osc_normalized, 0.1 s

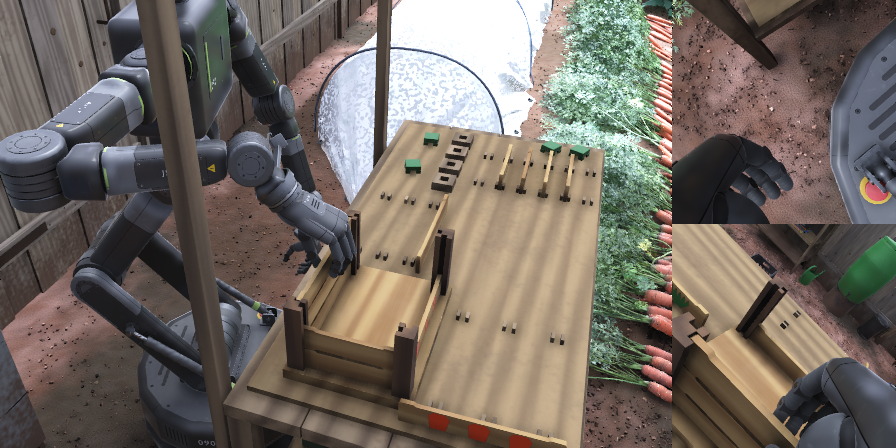R 356 -476 1006, 2 1 -100, 100 -4 2, 15, tips 15 32 124, 21 62 125, 4 62 125, -13 63 122, -28 64 109. L 170 250 411, -65 5 -76, -76 8 65, 42, tips 15 -18 125, 21 -75 125, 4 -75 125, -12 -76 122, -27 -78 109. Base. Camera 456 -1317 1672, -8 82 -57, 100 9 -1

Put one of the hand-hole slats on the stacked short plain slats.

[0.001, 0.000, 0.053, 0.000, 0.000, 0.000, 0.69, 0.000, 0.000, 0.000, 0.000, 0.000, 0.000, 0.000, 0.000, 0.000, 0.000, 0.000, 0.000, 0.000, 0.000, 0.000, 0.000, 0.000, 0.000, 0.000, 0.000, 0.000, 0.13, 0.000, 0.000, 0.000, 0.000, 0.000, 0.000, 0.000, 0.000, 0.000, 0.000, 0.000, 0.000, 0.000, 0.000, 0.000, 0.000, 0.000, 0.000]
